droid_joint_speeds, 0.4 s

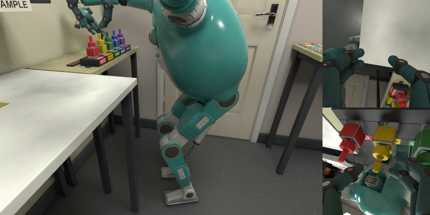R joints 109 78 -78 90 -34 93 -35, 440 -189 933, -53 54 -66, -43 -84 -34, 50, tips 0 -31 145, 12 43 146, -12 29 146. L joints 133 95 -71 129 -57 100 57, 355 249 1015, 0 0 -100, 98 -17 0, 42, tips 0 30 146, 12 -29 147, -12 -29 146. Torso joints 365. Base. Camera 217 886 1056, -9 -88 -46, -100 10 1

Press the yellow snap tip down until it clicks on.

[0.12, -0.01, 0.07, -0.20, 0.05, 0.25, 0.06, 0.63, 0.000, 0.000, 0.000, 0.000, -0.021, 0.001, 0.000, 0.000, 0.000, 0.00, 0.00, 0.00, 0.00, 0.00, 0.00, 0.00, 0.66, 0.000, 0.000, 0.000, 0.000, 0.000, 0.000, 0.000, 0.000, 0.000, 0.000, 0.000, 0.000, 0.000]
